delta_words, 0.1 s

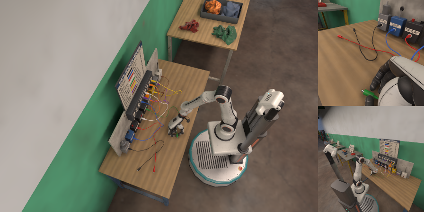R 62 1819 739, 18 88 -45, -98 13 -16, 5, tips 25 47 155, 25 85 156, 9 62 105, -14 57 94, -30 55 84. Base. Camera 1819, -5 87 50, 100 5 0

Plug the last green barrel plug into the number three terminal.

R right 2 down 2 tipaway 0 close 4t500503500i500496501m500500500r500500500l500501500 B500500500
